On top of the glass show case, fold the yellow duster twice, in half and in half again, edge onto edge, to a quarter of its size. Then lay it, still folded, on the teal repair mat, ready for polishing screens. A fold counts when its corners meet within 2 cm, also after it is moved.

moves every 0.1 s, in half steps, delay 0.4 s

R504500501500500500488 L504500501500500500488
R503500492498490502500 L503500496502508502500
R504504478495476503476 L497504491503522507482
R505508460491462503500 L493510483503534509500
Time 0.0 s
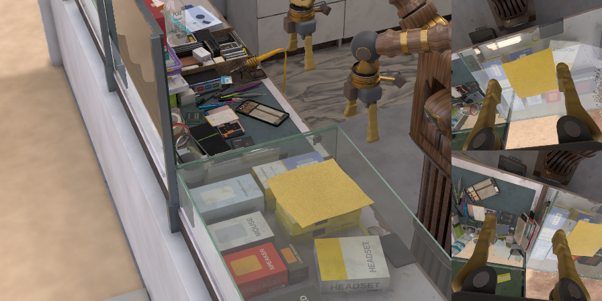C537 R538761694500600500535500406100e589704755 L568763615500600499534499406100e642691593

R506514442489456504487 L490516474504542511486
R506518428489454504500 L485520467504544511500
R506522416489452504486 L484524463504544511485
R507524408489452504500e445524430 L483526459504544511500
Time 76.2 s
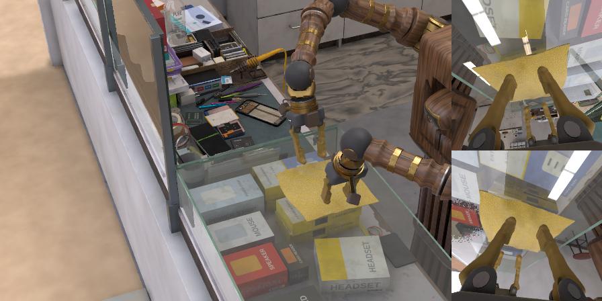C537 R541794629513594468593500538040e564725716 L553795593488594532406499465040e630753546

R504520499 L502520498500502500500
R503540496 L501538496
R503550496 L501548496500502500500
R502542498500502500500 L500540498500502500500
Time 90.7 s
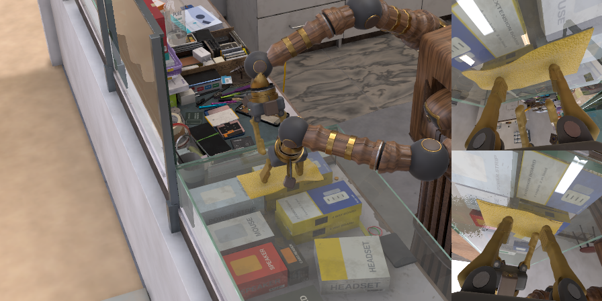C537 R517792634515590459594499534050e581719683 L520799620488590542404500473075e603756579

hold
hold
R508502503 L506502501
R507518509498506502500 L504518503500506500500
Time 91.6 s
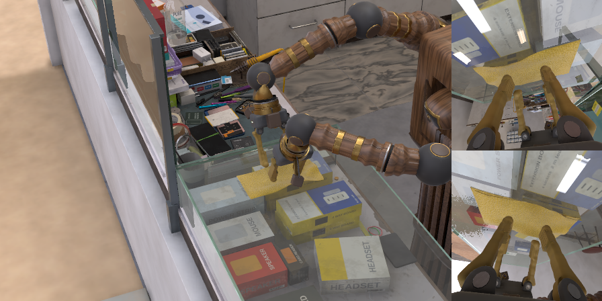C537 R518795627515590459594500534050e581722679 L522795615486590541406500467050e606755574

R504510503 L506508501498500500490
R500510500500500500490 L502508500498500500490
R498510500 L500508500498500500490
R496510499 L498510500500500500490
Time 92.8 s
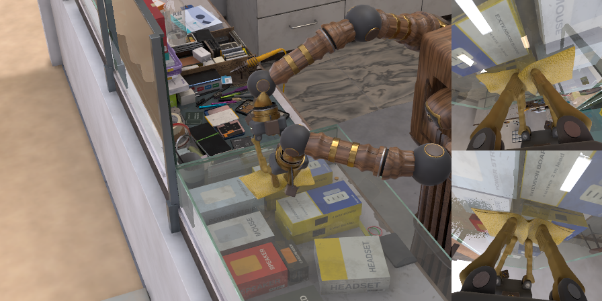C537 R517801628512590457596500529031e579725679 L520802616487590543404500472013e604758577

R504512503500500500494
R504510503500500500495
hold
hold
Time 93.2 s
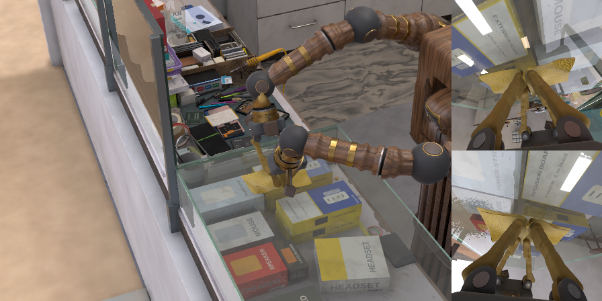C537 R516802627512590457596501529013e579725679 L519802616487590543404500472004e603758578

R505494505 L508492501
R505476505500500502500 L506474501498498502500
R503448505495500515490e498492510 L504446501493498515500
R503422505491500531500e515458519 L504422501489500531500
R504406503487500542500e532438524 L506406499486500544500
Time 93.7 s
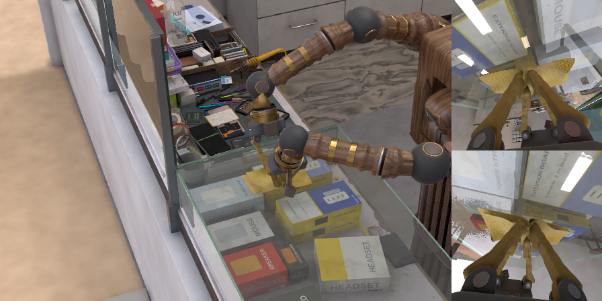C537 R516802627512589457596501529006e579725679 L519802616487589543404500472004e603758578

R504404501486500548500e539436523 L504404499486500548500e527474458
R502414502485500550500 L502412498485500550500e529478460
R502426502486500548500 L504426501486500548500e524486468
R503448505490502535500 L504450501490500535500
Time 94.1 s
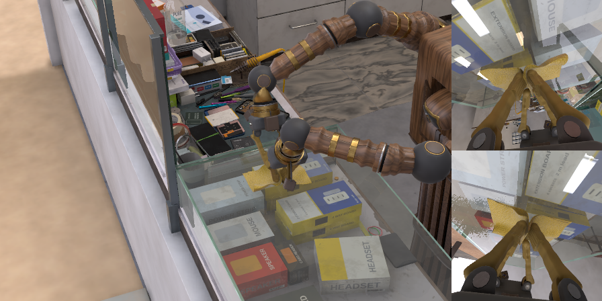C537 R515796627507589456596507529004e582720680 L519796616482590540404493472004e605755575

hold
L504490501
L504496501500500502500
R504498503
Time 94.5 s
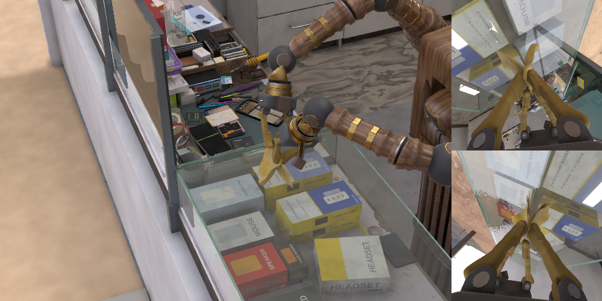C537 R515782627483584449590535527003e593705685 L518782615458584533410466473004e612749565

hold
hold
hold
hold
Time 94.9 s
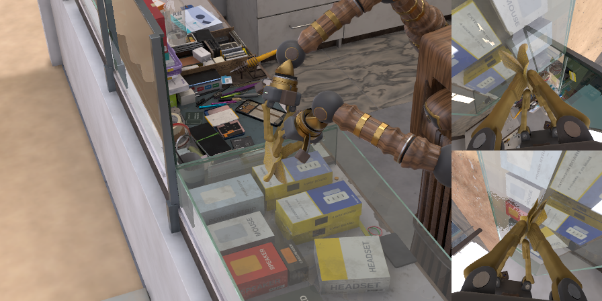C537 R515779627476582447587542526003e596702686 L518779615451581532413458474004e613748563

hold
hold
hold
hold
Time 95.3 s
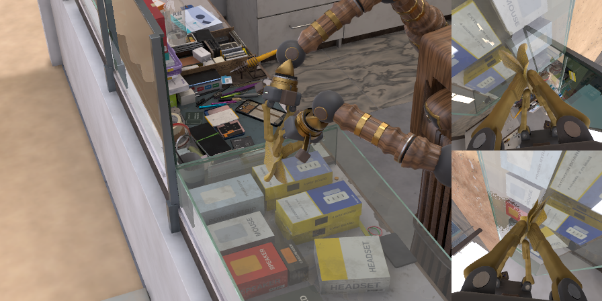C537 R515779627476582447587542526003e596702686 L518779615451581532413458474004e614748563

hold
hold
hold
hold
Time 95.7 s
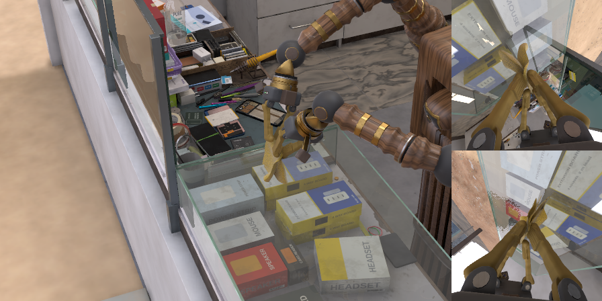C537 R515779627476582447587542526003e596702686 L518779615451581532413458474004e614748563

hold
hold
hold
hold
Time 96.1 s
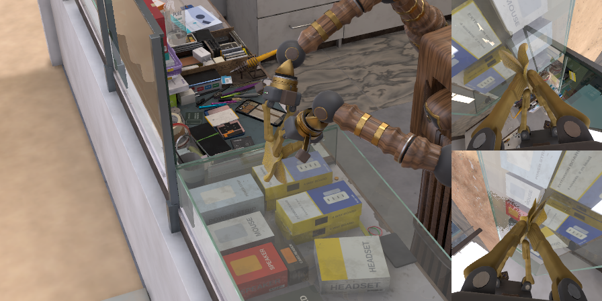C537 R515779627476582447587542526003e596702686 L518779615451581532413458474004e614748563

hold
R511506504493500515500 L512508502493500515500
R521514508489500531500 L521516506489498531500
R540522515485500540500 L540522513487500540500e532528457
R557524522487500542500 L559518520487500542500e539532452
R573526526489500539500e380532681 L571518526489502541500
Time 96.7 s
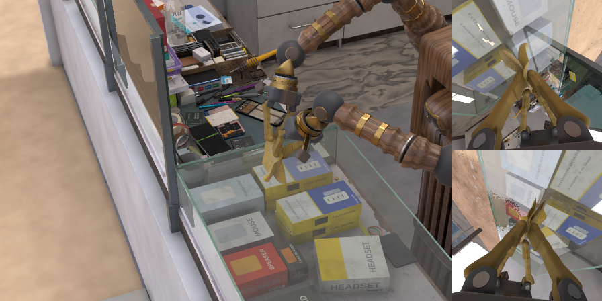C537 R515779627476582447587542526003e596702686 L518779615451581532413458474004e614748563

R576520529490500537500e363574684 L577518527489500539500
R576518529490500535500 L577522527490500535500
R573518526490502535500 L577526525491500531500
R569528524488502533500 L573536523491502529500
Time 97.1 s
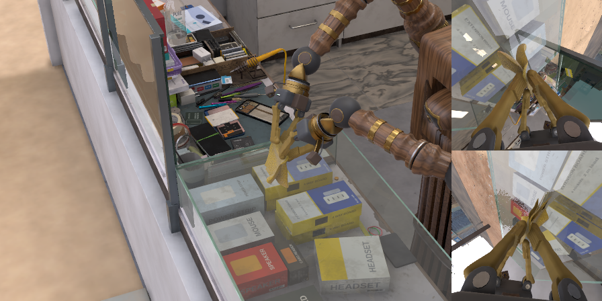C537 R520782628462572442577559523003e594697699 L523782616437573527423441477004e619750556

R563538523489502529500 L569544522492502525500
R557546520490500525500 L561550521492500523500
R550548517492500521500 L554550517493500519500
R545544512493500517500e451582490 L544546514495500517500
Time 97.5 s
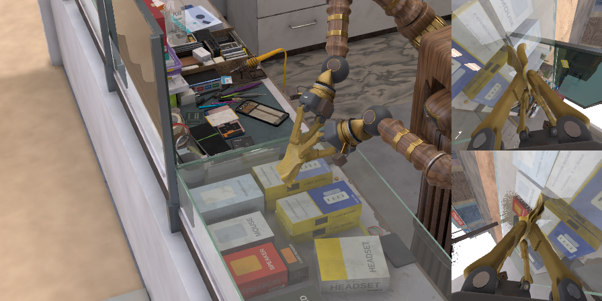C537 R532786632449561439565574520003e576707727 L535785620423560523436425480004e626755549

R535538508494500513500e440630520 L533538512496500513500
R521526508496500510500e448628534 L523528508
Re465596529
hold
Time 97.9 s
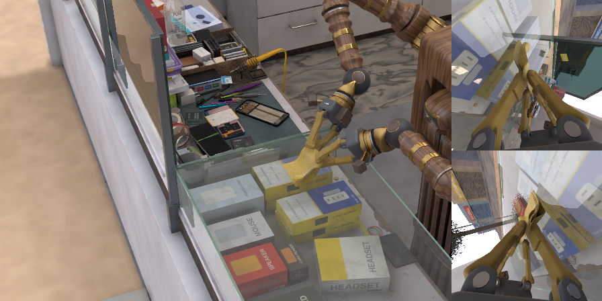C537 R541793635441550436553583516003e568719730 L544793623416550521447417484004e629763546

hold
hold
hold
R508504503501502496500 L508504503500500498500
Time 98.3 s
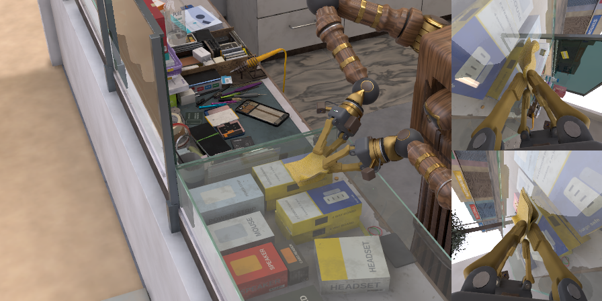C537 R545798636438545435548586514003e560735734 L548798624413545520452414485004e630768546

R513510504503502492500 L511510504501500494500
R517514505504500490500 L515514505502500490500
R515512505504500490500 L515512505504500489500
R511508504 L513508504
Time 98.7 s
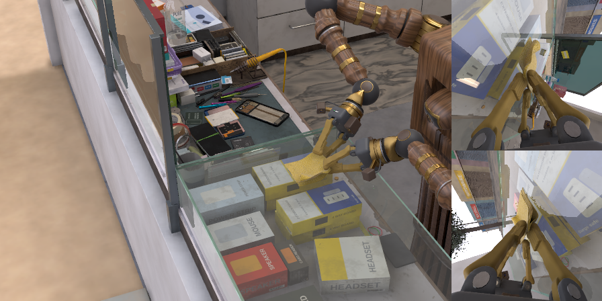C537 R545798636438545435548587514003e560737735 L549798624413545520452414485004e630769546

hold
R508504503501500496500
hold
hold
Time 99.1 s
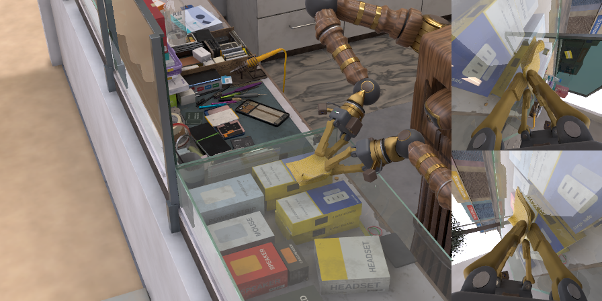C537 R547800636440548436551585515003e560737734 L550800625415548521449416484003e630768546

hold
R504496503500500498513
R502488502
R502488502
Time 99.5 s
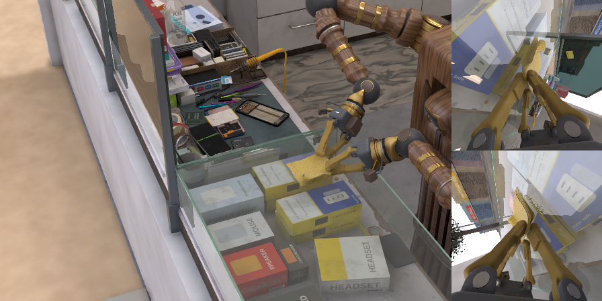C537 R547800637441549436553584515003e560736735 L550800625415549521447417484003e630768546

hold
hold
R504498501
hold
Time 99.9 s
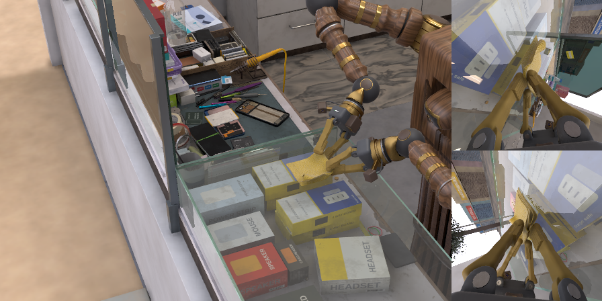C537 R546799637441549436553583515015e560736735 L551800625415549521447417484003e630768546

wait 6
R504500499
hold
hold
hold
R513492504502500500514
R523486508
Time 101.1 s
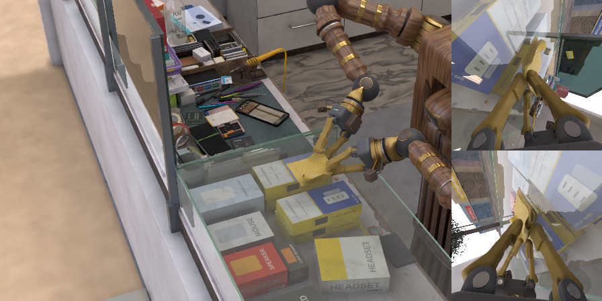C537 R547799637441550436554583515016e561735736 L551800625415549521447417483003e630768546

R535484510
R542490513500500500500
R543492511500500498496
R537492510
R525494506
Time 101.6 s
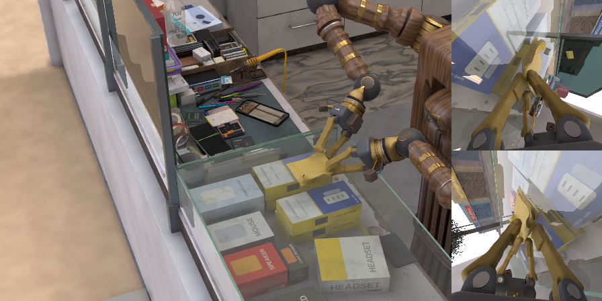C537 R548798637441550436553583516027e561734736 L551800625415549521447417483003e630768546

R515496505500500498500
hold
hold
hold
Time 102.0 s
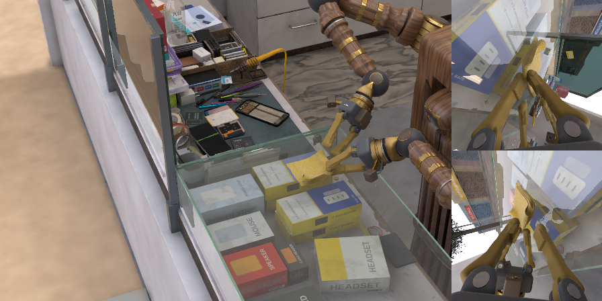C537 R554796639441550437554583516026e561732735 L551800625415549521447417483003e630768546

hold
hold
R502500500500500500474
hold
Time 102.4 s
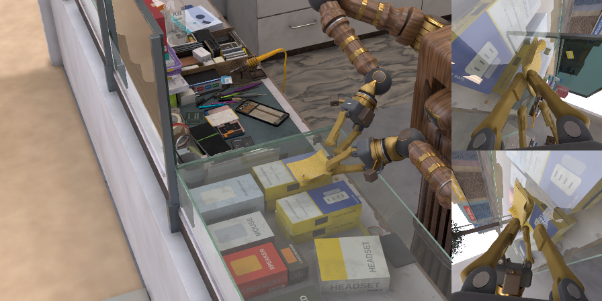C537 R555796639442551437555582516026e562732735 L551800625416549521447417483003e630768546

hold
hold
R500502498502500498500
R491506492503500492500
R486510489504500490500
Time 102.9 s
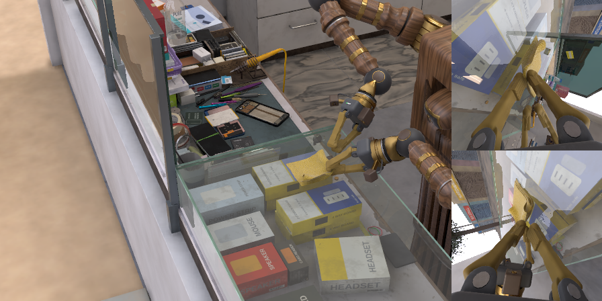C537 R555796639442551437555582516000e562732735 L551800625416549521447417483003e630768546

R483512491
R485514493
R487514494500500498500
R487512494
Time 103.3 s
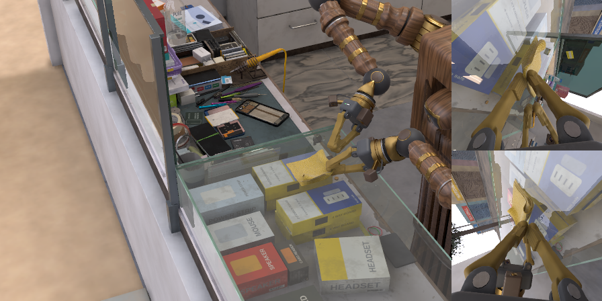C537 R554797639443553437556581517000e562732735 L551800625415549521447417483003e630768546

R489512494
R494510497
hold
hold
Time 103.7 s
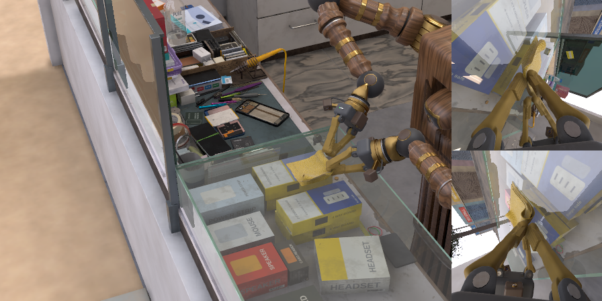C537 R551799638444555437558579517000e561732735 L551800625416549521447417483003e630768546

R502500500
hold
hold
R513480518497500508512 L504502503
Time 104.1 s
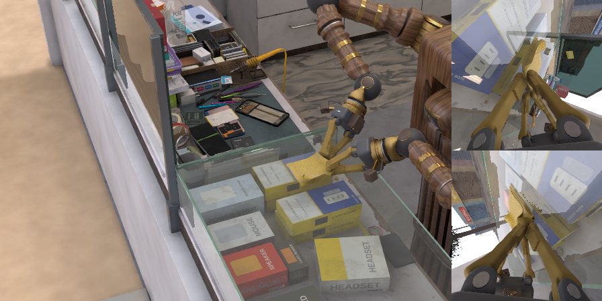C537 R549800637444555437558579517000e561734735 L551800625416549521447417483003e630768546

R521458534496500511524 L504498503499500496500
R516432535499500504500 L498478500502500490500
R503414521504500490515 L492454499505500481500e489456504
R484404501508500477500 L479426494509500473500
R467400490509500469500e554414519 L469414491510500467500
R450400481510500463500e551420498 L455406488512500464500
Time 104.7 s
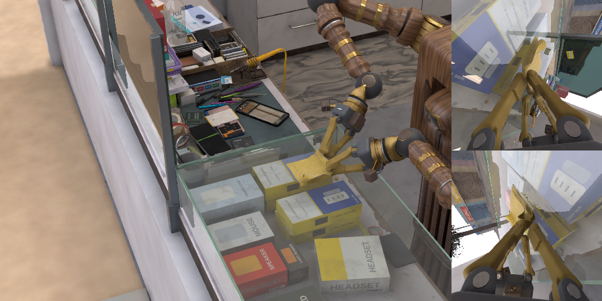C537 R550798639443553437556581516014e561733737 L551800625416550521447417484003e630768546

R436404473511500459500e536442478 L446406485513500462500e470432531
R421412466511500461500e509474461 L432412480515500462500e458450544
R413420463509500461500e479512446 L423422477515502462500e446464554
R407438464508500465500e455540431 L415436475512502466500e434478566
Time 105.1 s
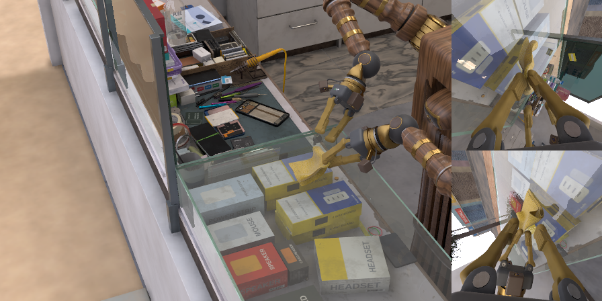C537 R548785641447559439563575519029e569721744 L547792624423559522437425481004e629758546

R406458466508498467500e445558420 L413452475511502469500e425490574
R416476470507498473500e445560416 L419468476508500475500e428500577
R429486474505498481500e453558417 L432480480507500483500
R456494482e466544435 L458490487504500490500
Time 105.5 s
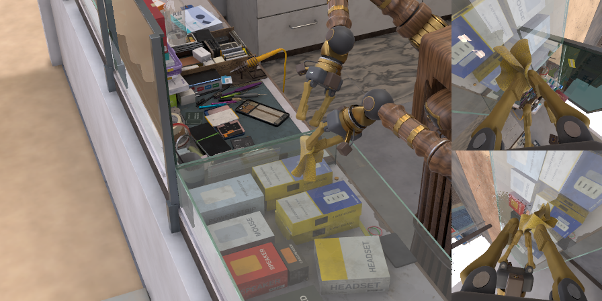C537 R536770637461573444577559523029e575712742 L537778620437573526423441477003e625747551

R479498492501500496500
hold
R502498500
hold
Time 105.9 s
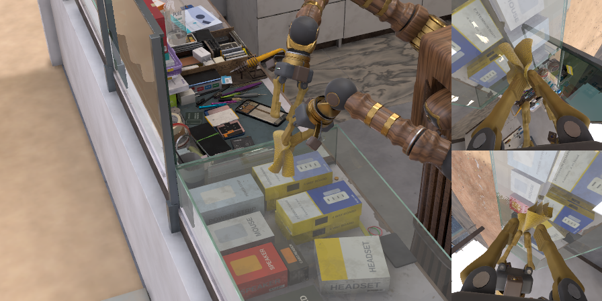C537 R521765632474581447586545526029e568718732 L523771616449580531414455475003e616744561

hold
hold
hold
hold
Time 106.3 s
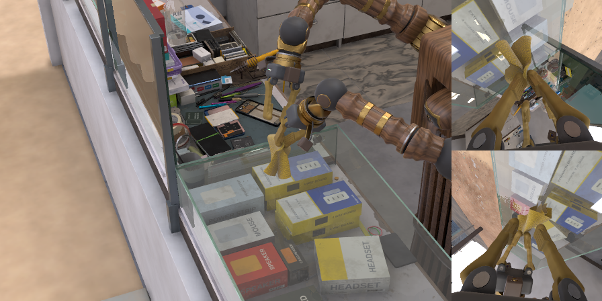C537 R517765630476581447587543526029e567720730 L520771615451581531413457475003e614744564

hold
hold
hold
hold
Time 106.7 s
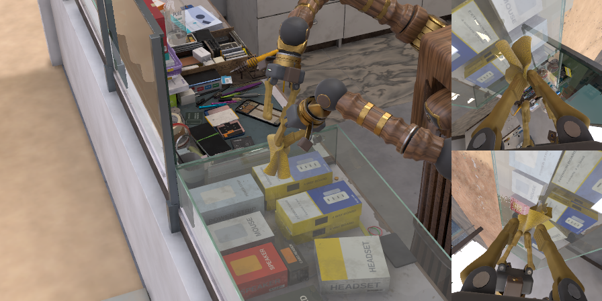C537 R517765630476581447587543526029e567720730 L520771615451581531413457474003e614744564

hold
hold
hold
hold
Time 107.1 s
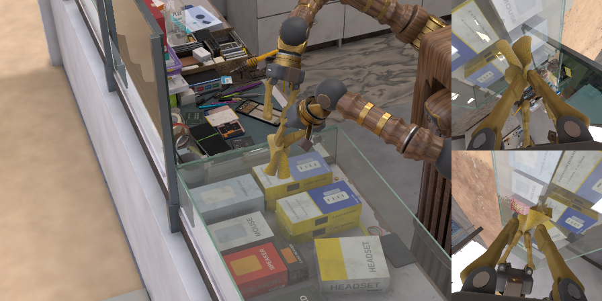C537 R517765630476581447587543526029e567720730 L520771615451581531413457474003e614744564

hold
R508500501491498490510 L510498502493496491500
R514502502483494481500 L514498500485494481500
R518504503478492474500 L522496500478492474500
R522506504474490471500 L527496498474492471500
R524506502474490471500 L533494495474490471500
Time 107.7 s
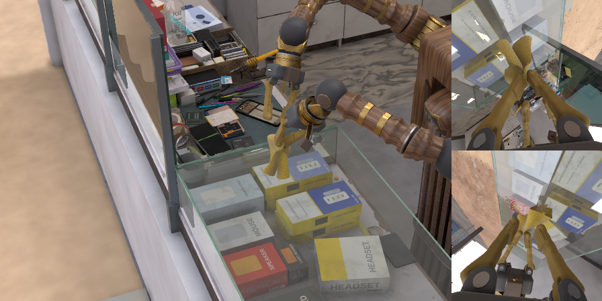C537 R517765630476581447587543526030e567720730 L520771615451581531413457474003e614744564

R526508502474492471500 L537494496475490469500
R528508503474492471500 L537494498473490469500
R528508503474492471500 L537494498473492469500
R526506502472490471500 L535494498472492471500
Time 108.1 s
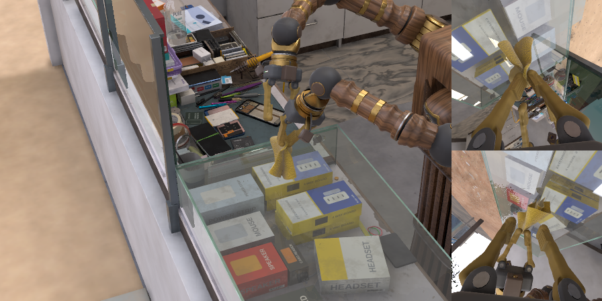C537 R520766630489577437591534525039e564725733 L522771615461590520409466475003e612739569

R522504502472490471500 L531496497474492471500
R518502503472490471500 L527498496474490471500
R514500502476492472500 L525498498476490472500
R510500502483494479500 L520498499481494479500
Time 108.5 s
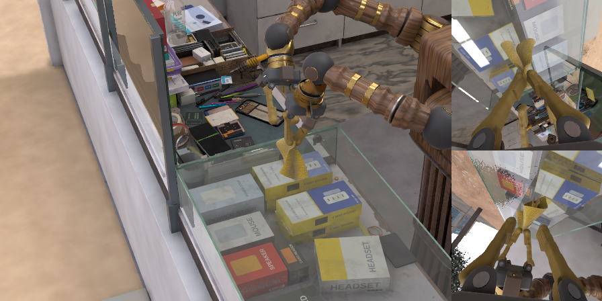C537 R523767630504567426594523525039e562733738 L527770614476597504406478475003e609733577

R508498501490496488500
hold
hold
hold
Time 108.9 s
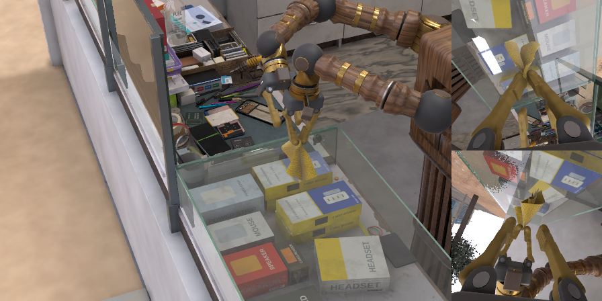C537 R526768630517554418595512528039e559742741 L530770613492599490405489472003e606730588

L508502501
hold
hold
hold
R505506495500494498492
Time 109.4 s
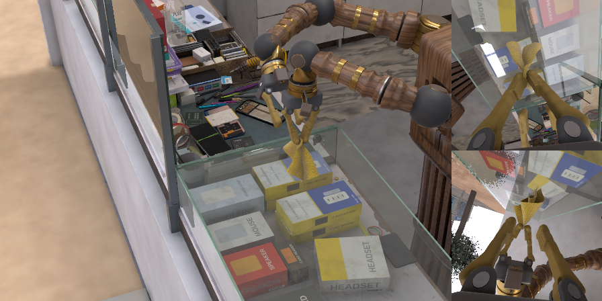C537 R526768630520551416595509529039e559745742 L531769613495599486404491472003e605730593

R506514487501486494500
R508524477500480490500
R509530471500478490500
R511534469500478490500
R511532471500480490496
R513532472501486492500
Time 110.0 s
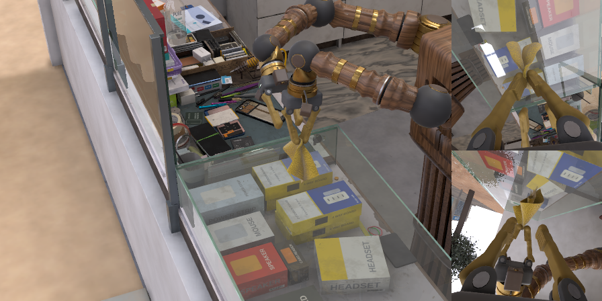C537 R526769630523551417595508531032e558746740 L531769614495599486404491472003e605730593

R515532472501492496493
R516528476
R513522482500500500494
R510518488
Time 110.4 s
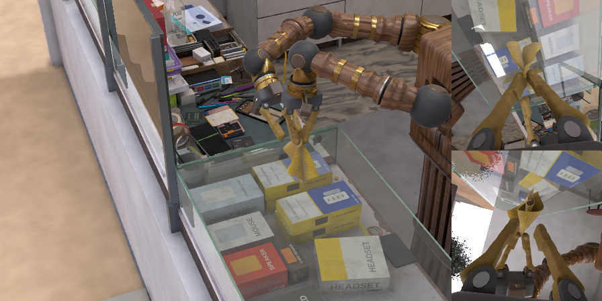C537 R527774625536549421590502543028e556751730 L531769613495599486404491472003e605730593

R510514491500500500497
R507508495500500500493
R506504499500500500505
R506500501500500500508
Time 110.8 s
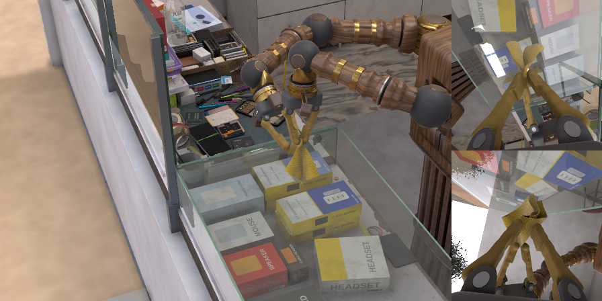C537 R528779620540548422589500546015e555753725 L531769613495599486404491472003e605730593

hold
hold
hold
hold
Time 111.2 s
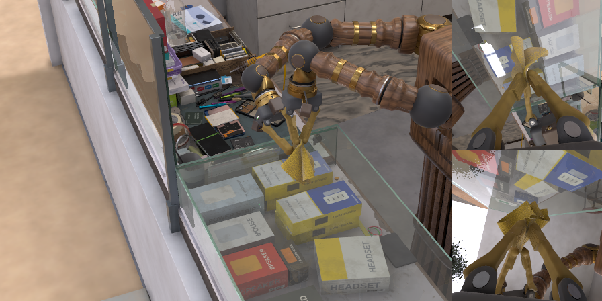C537 R528781619540548422589500546007e555754724 L531769613495599486404491472003e605730593

hold
hold
hold
hold
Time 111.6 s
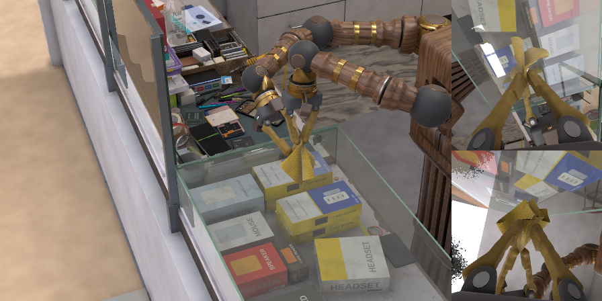C537 R529781619540548422589500546014e555754724 L531769613495599486404491472003e605730593

hold
hold
hold
hold
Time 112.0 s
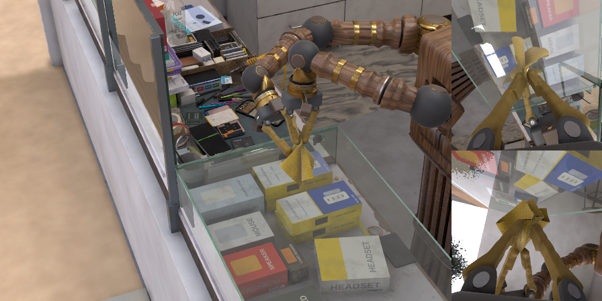C537 R529781619540548422589500546014e555754724 L531769613495599486404491472003e605730593

hold
hold
hold
hold
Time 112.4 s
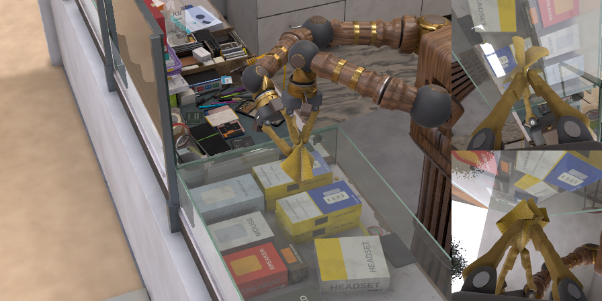C537 R529781619540548422589500546014e555754724 L531769613495599486404491472003e605730593

R503494509498510502518
R499488516498518502536e497514508
R497482530496524499500e500512535
R497476540496524499500
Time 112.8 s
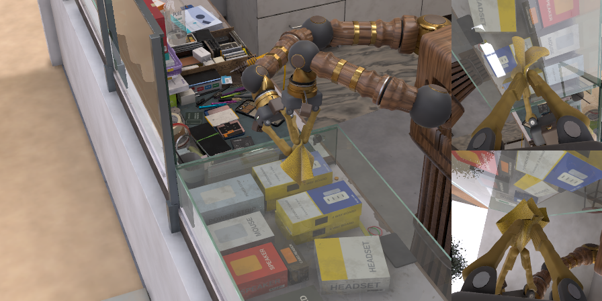C537 R529781619540548422589500546014e555754724 L531769613495599486404491472003e605730593

R500476549494526499500
R505476554496526499500 L508502501500494502500
R512480559496526499500 L508502501501462506500e483526528
R518482560496526499500 L508500501504428511500e483524528
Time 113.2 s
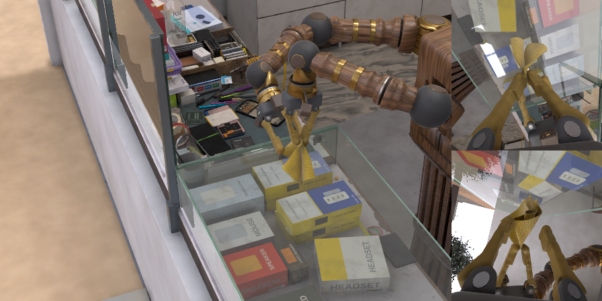C537 R528779622533547418593501538050e556754729 L531769613495599486404491472003e605730593

R524488561496526499500 L510500500506400513500e485522530
R528490560494526499500 L510500500506386515500e485518530
R533496556494524499500 L510500502505382517500e487516528
R538500553496524499500 L508500501505380517500e487516530
